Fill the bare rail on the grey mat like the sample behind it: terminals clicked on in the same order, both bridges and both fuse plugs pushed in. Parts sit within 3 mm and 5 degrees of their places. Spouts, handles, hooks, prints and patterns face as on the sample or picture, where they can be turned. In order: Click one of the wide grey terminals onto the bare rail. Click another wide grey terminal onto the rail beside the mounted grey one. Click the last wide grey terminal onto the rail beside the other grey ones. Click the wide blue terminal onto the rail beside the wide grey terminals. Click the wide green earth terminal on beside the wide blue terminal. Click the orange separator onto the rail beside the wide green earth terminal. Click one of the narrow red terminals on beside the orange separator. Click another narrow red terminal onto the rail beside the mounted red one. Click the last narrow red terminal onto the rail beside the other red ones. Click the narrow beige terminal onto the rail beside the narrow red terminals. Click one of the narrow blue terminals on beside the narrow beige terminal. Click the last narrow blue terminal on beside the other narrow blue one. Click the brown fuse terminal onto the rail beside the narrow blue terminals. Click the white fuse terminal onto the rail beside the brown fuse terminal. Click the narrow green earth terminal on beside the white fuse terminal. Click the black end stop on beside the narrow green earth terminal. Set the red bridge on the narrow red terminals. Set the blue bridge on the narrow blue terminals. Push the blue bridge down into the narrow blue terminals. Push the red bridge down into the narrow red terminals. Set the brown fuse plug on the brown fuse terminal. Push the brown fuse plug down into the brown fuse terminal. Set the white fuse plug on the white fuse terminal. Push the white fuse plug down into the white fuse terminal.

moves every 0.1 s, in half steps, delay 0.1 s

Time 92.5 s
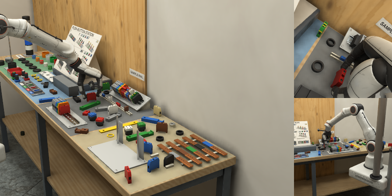C520 R427677751500600500590500543029t521531677i522601678m509562605r486557594l470556585e343570657

Rt500501500i500498500
Rt501510498i501489497m500500498r500500498l500500498
Rt502521495i503479494m500499495r500500496l500500496
Rt502528493i503473492r500500496l501500496
R500490498m500500495r500500496l501501496
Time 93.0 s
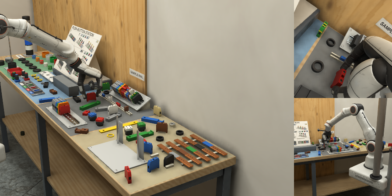C520 R427677751500600500590500543026t521533676i522598678m509561602r486557591l470556582e343570657

R500476498t502528493i503474493m500500495r500500496l501501496
R499454496r500500496
R498434490m500500496r500501496l500501497
R490422476500498500500m500500496r500501496l500501497
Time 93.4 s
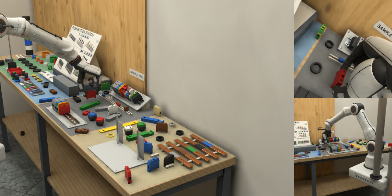C520 R426671750500600500590500543025t521533676i521598678m509561596r486557586l470557578e341567654

R483422455
R476438432500496500500m500501496r499501496l500501497
R471458416498494500500
R465476408
